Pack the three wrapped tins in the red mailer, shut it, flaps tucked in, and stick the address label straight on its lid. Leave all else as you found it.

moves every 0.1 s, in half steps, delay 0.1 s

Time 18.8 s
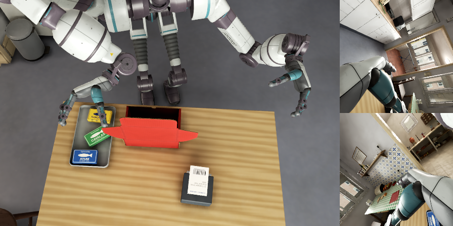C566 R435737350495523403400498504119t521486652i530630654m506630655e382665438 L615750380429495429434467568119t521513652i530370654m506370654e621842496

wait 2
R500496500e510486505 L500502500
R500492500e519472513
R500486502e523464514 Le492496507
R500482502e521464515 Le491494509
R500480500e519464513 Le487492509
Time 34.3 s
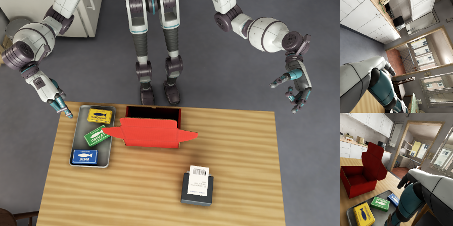C566 R404774382534593488543473414069t522495653i522614654m509554593e372789507 L615749380429496430434467568068t522505653i522387655m508445593e583800523

R577554450528490494500t500510500i500496500 Lt500490500i500510500
R577552450528488494500t500506500 L500500500t500489500i500511500
R575554449528486494500t500506500 Lt500489500i500511500
R563558453528486494500t500504500i500495500m500500499e526496420 Lt500489500i500511500
R549560462524488496500t500502500i500499500e529500434 Lt500489500i501510500
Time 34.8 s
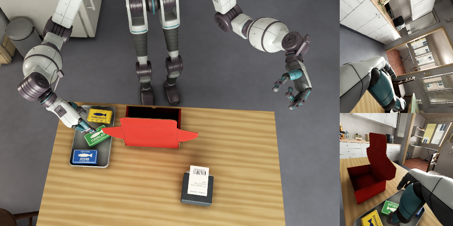C566 R424789370539591515552493415054t522507653i522608654m509554593e374787487 L615750380429496430434467568044t522489653i522403655m508445593e583800523

R529556480516492497500 Lt500489500i500505500
R512544493 Lt500490500i500504500
R500524500500500500500 Lt499500500
R498508502 Lt500493499i501512498m500500498
Lt500499500i500501500m500501500
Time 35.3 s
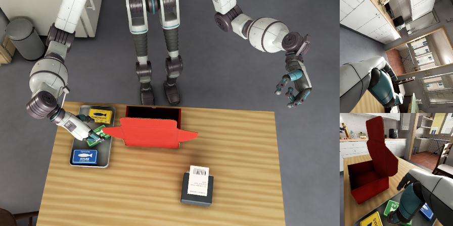C566 R429800367539588526556500417052t522508653i522607654m509554593e379788478 L615750380429496430435467568028t521477653i522412655m508445593e583801522

Lt501496500m500500501
Lt500495500i500501500m500500501
Lt500498500i500498500
R492514501t500501500i500498500
R482542499500502500500t500505500i500495500m500500499
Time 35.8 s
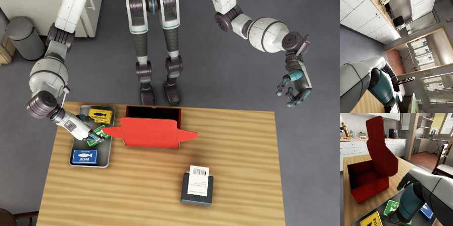C566 R429800367539588526556500417052t522508653i522607654m509554593e379788479 L615750380429496430435467568021t522471653i523414654m509446593e583800523

R478560498t500502500i500498500m500500501
R484560497m500500501
R490546499
R498536500
R500524500
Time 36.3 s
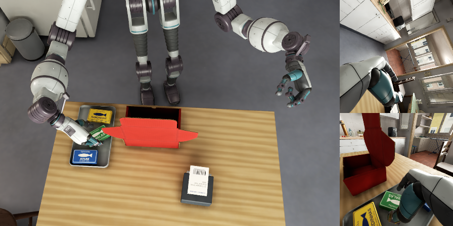C566 R424813367540588526555500416048t522511653i522605654m509554593e380789482 L615750380429496430435467568022t521472653i523412654m509446593e583800522

R500512500
hold
R500500500
hold
Rt500504500i500496500
Rt500507500i500492500
Rt500510500i500490500
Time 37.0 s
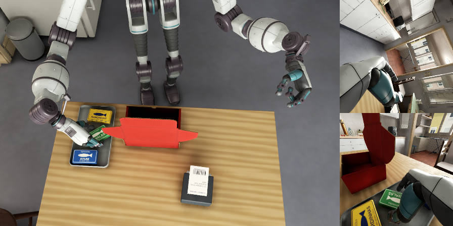C566 R425815367539588526555500416046t522512653i522603654m509554593e380789482 L615750380429496430435467568022t521472653i523412654m509446593e583800523

Rt500511500i500495500
Rt500504500i500500501
Rt499500500i500497500m500500499
Rt500504499i501490499m500500497
Rt501510499i502485498m500499496
R500484500t501513498m500500496
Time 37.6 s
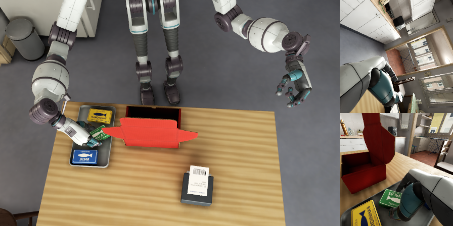C566 R425815367539588526555500416036t521519653i521596655m509554592e380789482 L615750380429496430435467568022t521472653i523412654m509446593e583800523

R500452500500502500500t501515498i502486498m500500496
R507424510498510496500t501516498m500500496e497500508
R520414529495522492500m500500496e509514539
R540422551495530490500m500500496e523530567
R559430562495532490500e533536576
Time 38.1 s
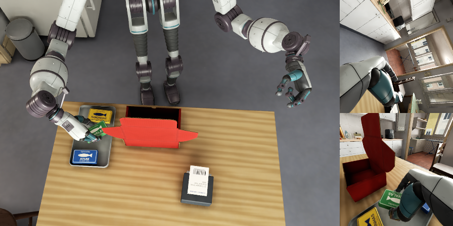C566 R426802369543588521548497413034t521519653i522594654m509554585e380790485 L615750380429496430435467568022t521472653i523412654m509446593e583800523

R574444561495530492500i501486498m500500496e547536571
R588452548498528494500e558534554
R599460533500526498500e564532530
R606470519502524500500t502515498m500501498e569530505
R609474506502520502500e573526485
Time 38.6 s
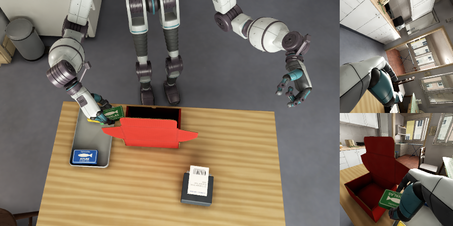C566 R446788381551586506523493403034t521519653i521594654m509554580e392799500 L615749380429495430435467568022t521472653i523412654m509446593e583800523

R610474496502518502500e578522468
R610480492504516504500e583518460
R611482488504516504500
R605488489506516504500e565506455
R591498490506516504500e533498458
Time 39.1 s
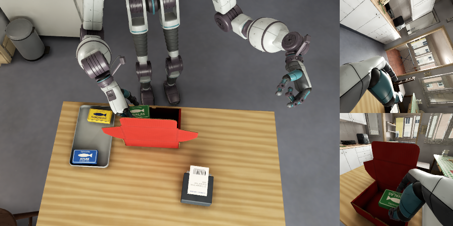C566 R474783380549587500507496400035t522519653i521594654m509555579e413804493 L615750380429495430434467568022t521472653i523412654m509446593e583800522

R564512492504512504500e518500475
R532526496502508502500e514504499
R512528499502504500500e507506514
hold
R500502500
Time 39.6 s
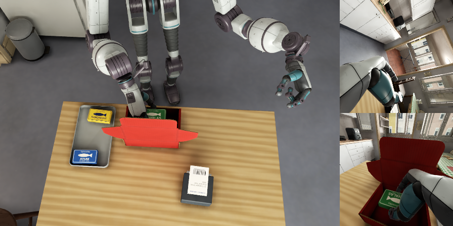C566 R488787378547588499497500400035t522519653i521594654m509555579e419805488 L615750380429496430435467568022t521472653i523412654m509446593e583801523

hold
hold
hold
R495530492500502500500
R493562482
